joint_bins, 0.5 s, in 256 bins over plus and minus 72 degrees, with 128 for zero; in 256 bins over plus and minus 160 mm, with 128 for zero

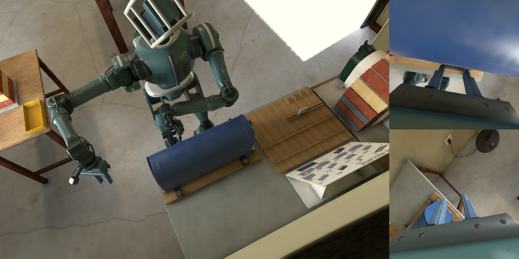R joints 121 78 -109 93 -87 85 48, 473 -473 1067, 29 0 -96, -53 -83 -16, 36. L joints 74 -5 -85 96 59 -96 98, 367 -132 919, 26 -8 -96, -2 -100 7, 44. Torso joints 391. Base. Camera 935 -178 2023, -47 13 -87, 42 90 -9

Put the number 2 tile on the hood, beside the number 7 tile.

128 128 128 128 128 128 128 83 126 124 125 120 128 128 125 88 128 128 128 128
